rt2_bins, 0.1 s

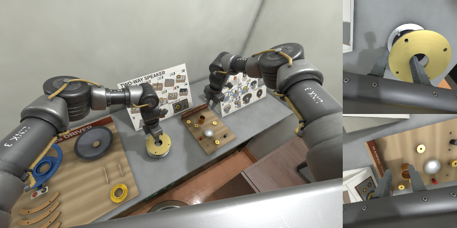R 638 -321 132, 0 -1 -100, -93 -37 0, 36. L 499 22 102, 0 0 -100, -91 -42 0, 45. Base. Camera 125 -12 763, 61 -9 -79, -15 -99 0

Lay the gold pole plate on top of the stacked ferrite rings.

0 128 128 128 128 128 128 172 131 129 125 128 128 128 173 128 128 128
